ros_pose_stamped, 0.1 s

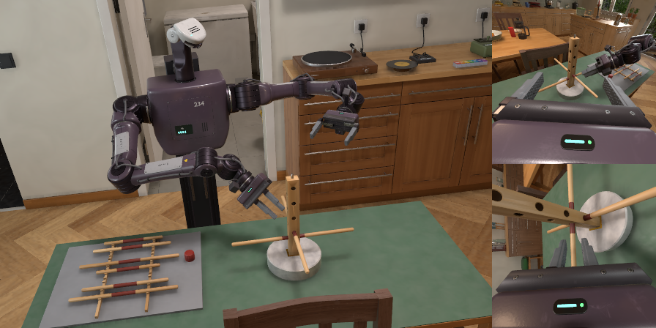R 558 210 918, 56 60 -57, -3 -68 -73, 26. L 429 428 1080, 70 -68 -23, -69 -72 0, 110. Base. Camera 1688 -64 1732, -87 14 -48, 20 98 -7
right_pose: {position: {x: 0.5582, y: 0.2098, z: 0.9182}, orientation: {x: -0.877, y: 0.132, z: -0.263, w: 0.379}}
right_gripper: {position: 0.0263}
left_pose: {position: {x: 0.4294, y: 0.4282, z: 1.0801}, orientation: {x: 0.727, y: -0.292, z: 0.576, w: 0.234}}
left_gripper: {position: 0.1100}
base: {forward: 0.0000, left: 0.0000, turn_left: 0.000}

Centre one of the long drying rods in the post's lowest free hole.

right_pose: {position: {x: 0.5602, y: 0.1548, z: 0.9234}, orientation: {x: -0.886, y: 0.059, z: -0.268, w: 0.374}}
left_pose: {position: {x: 0.4295, y: 0.4275, z: 1.0804}, orientation: {x: 0.727, y: -0.292, z: 0.576, w: 0.233}}
